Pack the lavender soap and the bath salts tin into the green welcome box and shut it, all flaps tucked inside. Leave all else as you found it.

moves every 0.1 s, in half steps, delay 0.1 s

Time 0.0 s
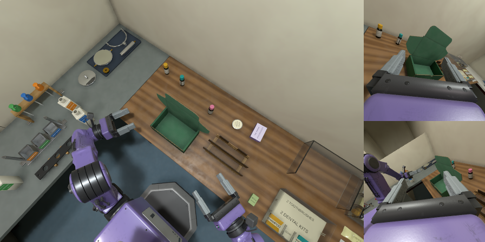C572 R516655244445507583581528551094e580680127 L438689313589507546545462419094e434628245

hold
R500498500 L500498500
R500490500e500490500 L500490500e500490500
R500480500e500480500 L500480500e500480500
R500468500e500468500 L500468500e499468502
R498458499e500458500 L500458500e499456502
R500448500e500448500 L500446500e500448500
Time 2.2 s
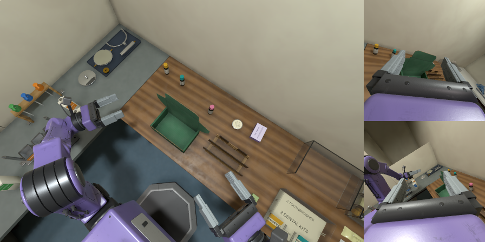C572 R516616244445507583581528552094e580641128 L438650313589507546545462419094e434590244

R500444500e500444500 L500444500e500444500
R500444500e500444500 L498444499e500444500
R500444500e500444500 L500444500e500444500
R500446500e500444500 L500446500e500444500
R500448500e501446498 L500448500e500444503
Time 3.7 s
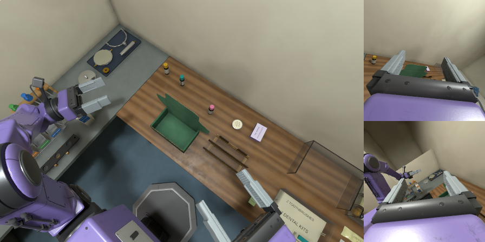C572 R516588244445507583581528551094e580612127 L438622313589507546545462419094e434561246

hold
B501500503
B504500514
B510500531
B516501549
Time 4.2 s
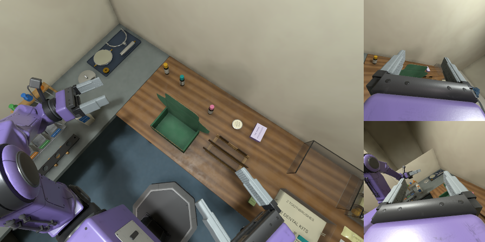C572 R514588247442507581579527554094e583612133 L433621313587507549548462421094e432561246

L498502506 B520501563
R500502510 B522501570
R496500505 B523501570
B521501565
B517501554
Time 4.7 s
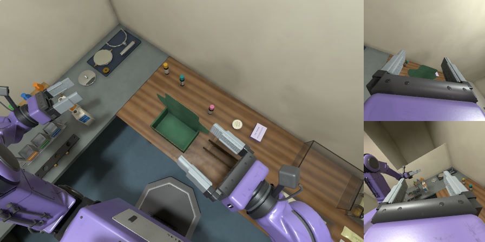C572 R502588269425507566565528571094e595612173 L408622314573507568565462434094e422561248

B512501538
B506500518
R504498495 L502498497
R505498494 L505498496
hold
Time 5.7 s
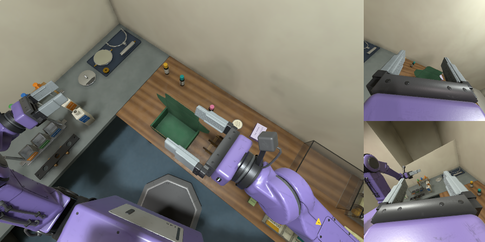C572 R498588274421507560560528575094e597612185 L401622313569507572569462439094e420561248

R516520505498506496486
R535544517496512492500
R558576529492522484500
R576596536490528480500
R586610538487532477500
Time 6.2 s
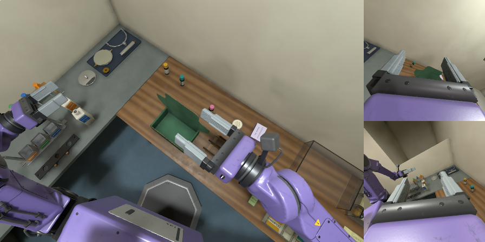C572 R503595277425512566566526570080e597614182 L401622313569507572569462439094e420561248

R592614541487532477500
R594618539484534478500
R594620539484534478500
R595620537483536479500
R593620536482534481500
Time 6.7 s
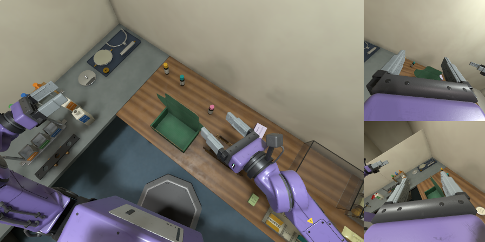C572 R523621286447530579585520549080e598621173 L401621313569507573569462439094e420561248

R593620533481536483500
R592620531481536483500
R592622528479536484500
R592622525479536484500
R590624524478538486500
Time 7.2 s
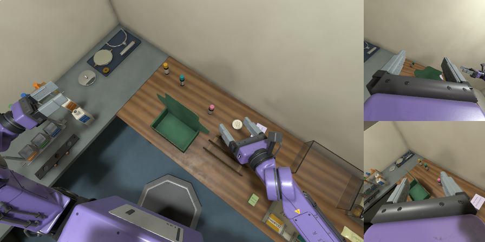C572 R541645292471546584596515525080e598624172 L401621313568507573569462439094e420561248

R590624521478538486500
R588624520479538489500
R588622520477538490500
R588622520478538493500
R589624518478538493500
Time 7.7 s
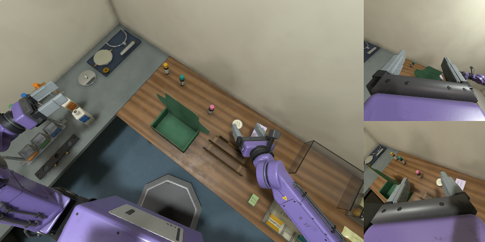C572 R559670296496560580600509498080e599625178 L401621313568507573569462439094e420561248

R588624517476538495500e502510557
R586624516478536496500
R585624514477536497500
R585624514477536500500
R585624514476536502500
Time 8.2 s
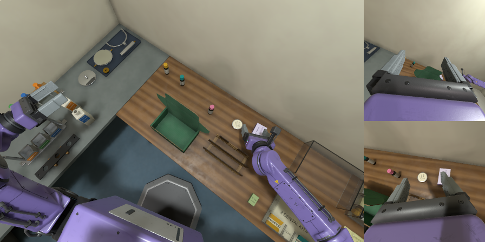C572 R576695299517571568596504472080e599627190 L401621313568507573569462439094e420561247

R585624514478536503500
R582622515478536503500
R578618517479534504500
R563602520485526503500
R546582522490516503500
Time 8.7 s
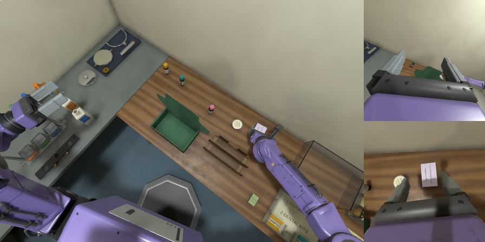C572 R593719303529581551587500450080e596632205 L401621313568507573569462439094e420561247

R524552518
hold
R502508504
hold
hold
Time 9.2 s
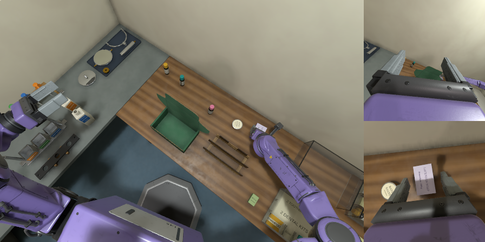C572 R596725305530582549585500448080e594634209 L401621313568507573569462439094e420561247

hold
R507518513
R511536526
R514550534
R513548533
R509532522
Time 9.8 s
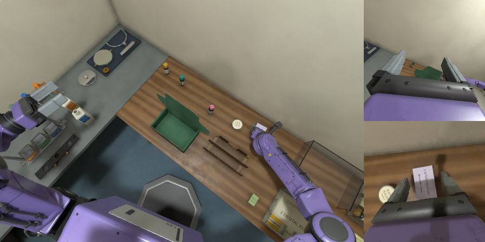C572 R597731309530582549585500448080e591638215 L401621313568507573569462439094e420561247

hold
R500504503
R500500500502500501497
hold
R500500500500500500497
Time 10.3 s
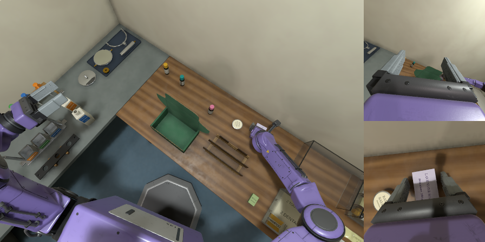C572 R598734311530582549585500448077e590640216 L401621313568507573569462439094e420561247

hold
R500500500500500500497
hold
R500500500500500500497
hold
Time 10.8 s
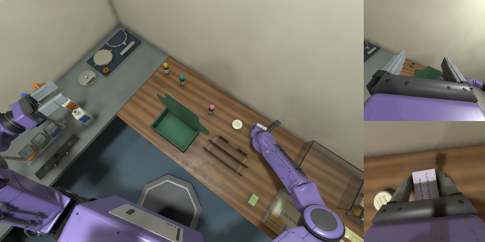C572 R598734311530582549585500448068e590640216 L401621313568507573569462439094e420561247

R500500500500500500497
hold
R500500500500500500497
hold
R500500500500500500497
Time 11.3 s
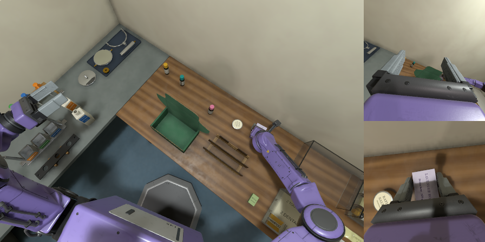C572 R598734311530582549585500448062e590640216 L401621313568507573569462439094e420561247

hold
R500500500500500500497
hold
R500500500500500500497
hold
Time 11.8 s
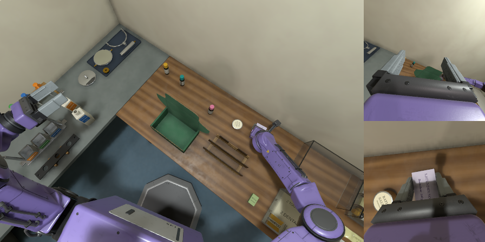C572 R598734311530582549585500448056e590640216 L401621313568507573569462439094e420561247

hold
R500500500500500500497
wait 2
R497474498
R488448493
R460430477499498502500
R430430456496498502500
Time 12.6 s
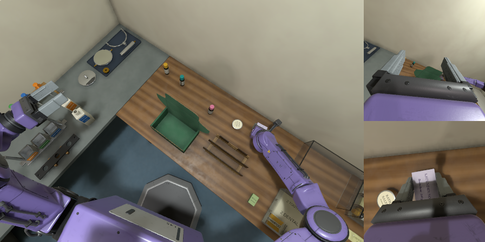C572 R597728310530582549585500448056e592636214 L401621313569507573569462439094e420561247

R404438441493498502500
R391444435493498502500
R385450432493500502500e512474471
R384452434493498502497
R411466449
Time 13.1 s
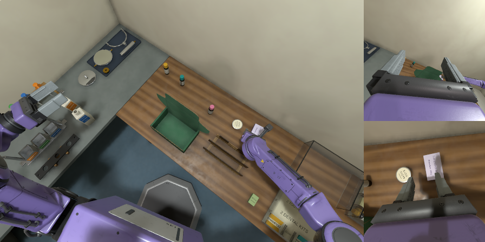C572 R576716298528584546586500449050e595629207 L401621313569507573569462439094e420561248

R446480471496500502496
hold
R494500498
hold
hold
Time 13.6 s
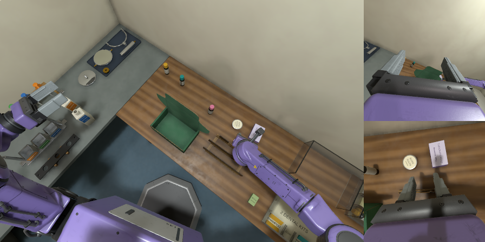C572 R569714294527585545586499449046e595628207 L401622313568507573569462439094e420561248

hold
R520506507501500498534
R542512514504500498500
R571522526
R590528534507498498500
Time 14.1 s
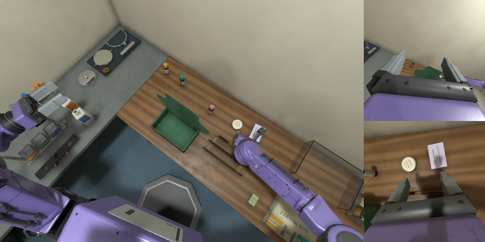C572 R573715295528585546586499449079e595629207 L401622313568507573569462439094e420561248

R599534538507498498500
R598538537508498496500
R576540536
R550540530
R524530521
